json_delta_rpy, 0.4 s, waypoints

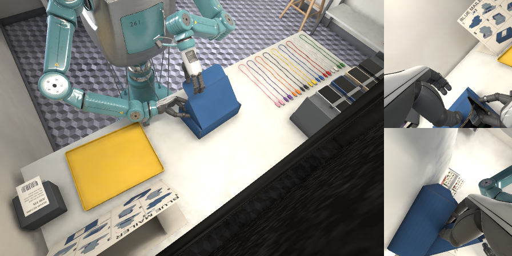R 528 -45 82, 86 48 -18, -47 88 11, 0, tips 15 37 123, 21 49 125, 5 52 122. L 503 -17 216, 14 0 -99, -98 14 -14, 49, tips 14 -15 124, 21 -79 125, 4 -79 125. Base. Camera 928 -398 890, -36 34 -87, 61 79 6

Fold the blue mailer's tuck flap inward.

{"right": {"position": {"x": 0.7, "y": 0.2, "z": -2.4}, "rotation": {"roll": -0.4, "pitch": 0.0, "yaw": 0.4}, "thumb": {"thumb_x": 7.0, "thumb_y": 20.0, "thumb_z": -7.0}, "index": {"index_x": -3.0, "index_y": -23.0, "index_z": -12.0}, "middle": {"middle_x": 0.1, "middle_y": -4.0, "middle_z": -2.4}}, "left": {"position": {"x": -9.7, "y": 0.9, "z": -29.7}, "rotation": {"roll": -0.1, "pitch": -9.8, "yaw": -0.1}, "grip": 0.53, "thumb": {"thumb_x": 1.0, "thumb_y": 1.9, "thumb_z": 1.5}, "middle": {"middle_x": 0.0, "middle_y": -0.1, "middle_z": 0.0}}}
